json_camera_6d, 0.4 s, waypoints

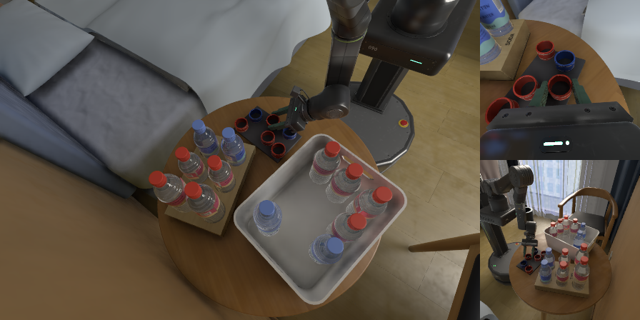R 119 -138 868, -69 11 72, 25 -89 38, 47. Camera 1450, -12 -41 -90
{"arm": {"position": [0.119, -0.138, 0.868], "rotation": [-0.682, -0.437, -0.586, 0.249, -0.893, 0.376], "gripper": 0.047}}

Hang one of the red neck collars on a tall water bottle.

{"arm": {"position": [0.117, -0.146, 0.851], "rotation": [-0.683, -0.429, -0.591, 0.236, -0.895, 0.377], "gripper": 0.045}}
